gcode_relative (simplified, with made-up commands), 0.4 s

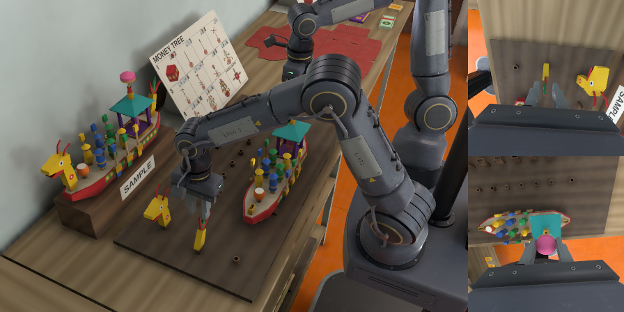R 406 -101 1038, 0 0 -100, 0 -100 0, 39. L 487 301 929, 0 0 -100, 100 0 1, 25. Base. Camera 81 943 1746, 33 -68 -65, -90 -44 0

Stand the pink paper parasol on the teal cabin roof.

T1 G91 G1 X-1.1 Y-0.2 Z-8.1 A-0.3 B-0.6 C0.0 S36.8
